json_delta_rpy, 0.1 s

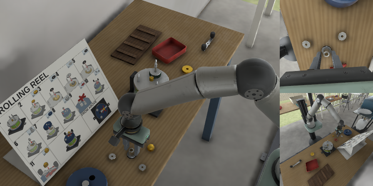R 555 204 36, 0 0 -100, 100 0 0, 30. Camera 195 784 1056, 34 -59 -74, -87 -50 1

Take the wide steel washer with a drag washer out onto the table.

{"arm": {"position": {"x": 1.9, "y": -8.5, "z": 17.3}}}
